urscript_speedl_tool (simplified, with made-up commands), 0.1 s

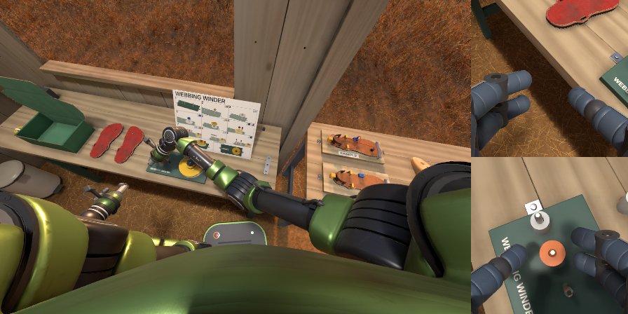R -384 700 377, -51 80 31, 50 -1 87, 37, tips 0 -28 146, 12 26 147, -12 27 146. L -495 642 192, -44 65 62, 81 -1 58, 31, tips 0 25 146, 12 -23 147, -12 -23 146. Base. Head -4 62. Camera 1584, 0 88 47, 100 0 0

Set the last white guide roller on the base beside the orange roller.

right: speedl(in_tool([0.024, 0.111, -0.079, -0.10, 0.00, 0.14]), a=5)
right: rq_move(179)
right: set_thumb([0.000, 0.000, 0.000])
right: set_index([0.000, 0.000, 0.000])
right: set_middle([0.000, 0.000, 0.000])
left: speedl(in_tool([0.047, 0.107, 0.072, -0.20, 0.00, 0.17]), a=5)
left: rq_move(160)
left: set_thumb([0.000, 0.060, 0.000])
left: set_index([0.000, -0.060, 0.000])
left: set_middle([0.000, -0.060, 0.000])
set_base([0.000, 0.000, 0.00])
set_head([0.00, 0.00])
